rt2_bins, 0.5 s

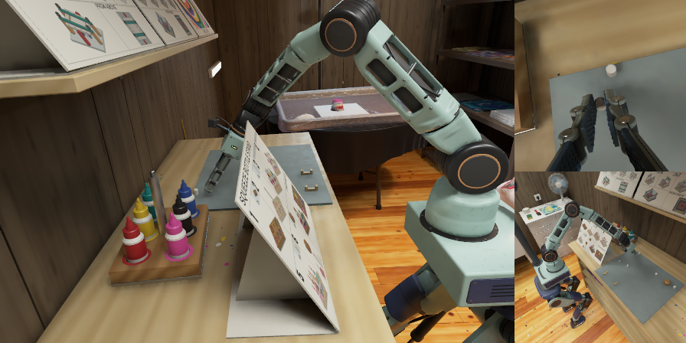R 614 -283 902, 55 2 -83, 4 -100 0, 13. Base. Camera 432 651 1342, 4 -92 -40, -100 -1 -7

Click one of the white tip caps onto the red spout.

0 121 168 206 142 144 149 238 128 128 128
